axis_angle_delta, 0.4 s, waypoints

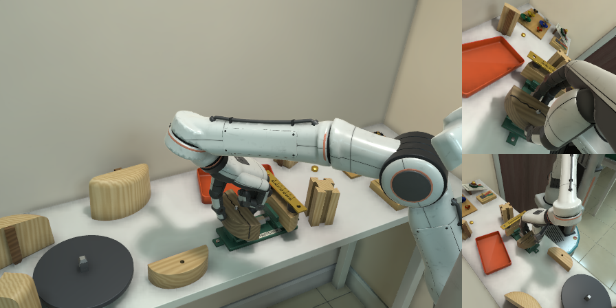R 417 396 896, 1 0 -100, 36 -93 0, 50, tips 21 30 176, 34 101 178, 9 101 178, -14 57 87, -30 57 78. Base. Camera -463 561 1681, 81 -13 -57, -11 -99 6

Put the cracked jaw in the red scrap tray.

position: 0.0 0.0 6.1; rotation: -0.57 0.00 -0.83 0.5; gripper: 3.5; thumb: 0.2 2.5 -0.5; index: -0.2 -1.5 -0.3; middle: -0.1 -1.2 -0.4; ring: -0.1 0.2 -0.6; little: 0.0 0.2 -0.4
base: 0.0 0.0 0.0
